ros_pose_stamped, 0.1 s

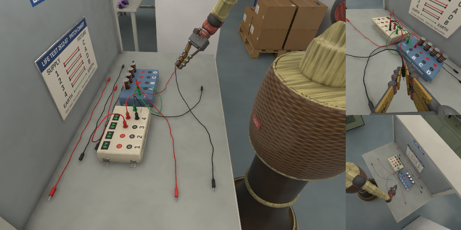R 418 -479 157, 66 34 -67, 63 -73 25, 11. Base. Camera 553 519 730, -7 -73 -68, -100 9 0
pose: {position: {x: 0.4184, y: -0.4794, z: 0.1569}, orientation: {x: -0.839, y: -0.364, z: -0.404, w: 0.027}}
gripper: {position: 0.0108}
base: {forward: 0.0000, left: 0.0000, turn_left: 0.000}

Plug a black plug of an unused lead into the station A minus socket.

pose: {position: {x: 0.4469, y: -0.4649, z: 0.1640}, orientation: {x: -0.826, y: -0.305, z: -0.472, w: 0.036}}
gripper: {position: 0.0000}
